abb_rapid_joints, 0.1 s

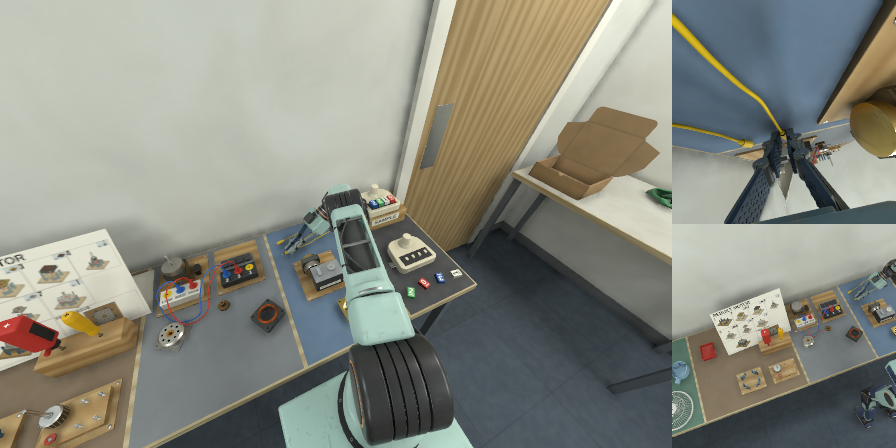R joints 15 86 -11 43 -123 -87 -137, 626 13 26, -9 80 -60, -99 -11 1, 10. Torso joints 438. Base. Camera -5 101 758, 65 -30 -70, -41 -91 0
MoveAbsJ [14.7,86.2,-10.5,42.8,-122.8,-87.1,-136.8], vmax, fine, tool0;
g_MoveTo 10.2;
Set_torso [438.2];
Set_base [0.0,0.0,0.0];

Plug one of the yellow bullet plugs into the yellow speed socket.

MoveAbsJ [11.8,78.4,-12.2,52.1,-123.7,-83.8,-137.8], vmax, fine, tool0;
g_MoveTo 0.0;
Set_base [0.0,0.2,0.0];
